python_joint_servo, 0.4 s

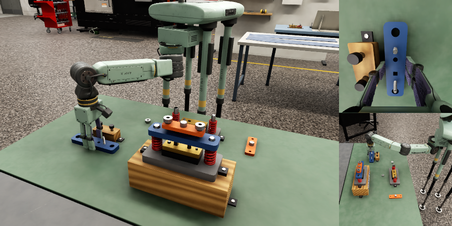R joints -44 104 92 60 77 95 -122, 853 154 19, -1 0 -100, 96 28 -1, 45. Torso joints 584. Base. Camera 1247 817 505, -69 -56 -46, -63 77 1
arm.servo_j([-0.774, 1.809, 1.607, 1.045, 1.341, 1.663, -2.134])
arm.gripper.move(0.045)
torso.move(0.584)
base.move(0.000, 0.000, 0.000)

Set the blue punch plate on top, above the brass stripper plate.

arm.servo_j([-0.754, 1.873, 1.579, 0.984, 1.312, 1.728, -2.107])
arm.gripper.move(0.036)
